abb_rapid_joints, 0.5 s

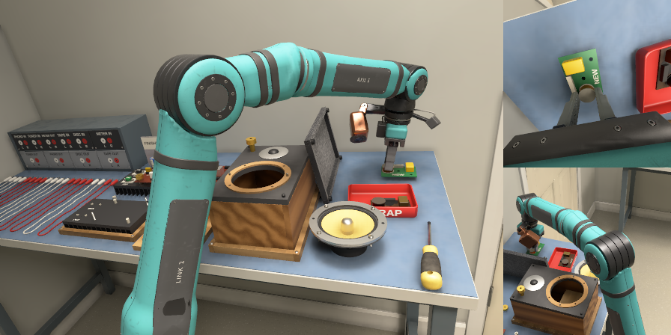R joints 37 18 88 7 79 -128, 677 -429 40, 0 14 -99, -100 0 0, 29. Camera -232 -413 476, 84 36 -42, 33 -93 -15
MoveAbsJ [36.8,18.0,87.8,6.5,79.2,-128.3], vmax, fine, tool0;
g_MoveTo 29.5;

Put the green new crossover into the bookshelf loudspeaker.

MoveAbsJ [36.8,17.5,87.1,6.5,80.3,-128.2], vmax, fine, tool0;
g_MoveTo 0.0;
